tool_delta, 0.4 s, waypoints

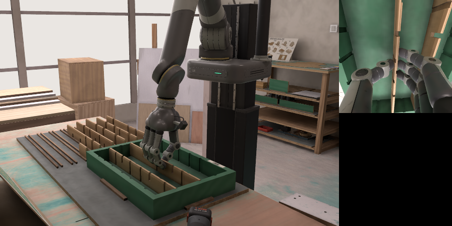R -29 432 1078, -9 99 -6, -80 -11 -58, 3, tips 0 -14 175, 30 12 177, 0 12 177, -30 12 178. Base. Camera 502, 0 25 97, 100 0 0

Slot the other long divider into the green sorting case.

R500500502500500500503t500498500i500502500m500502500r500502500 B500500499
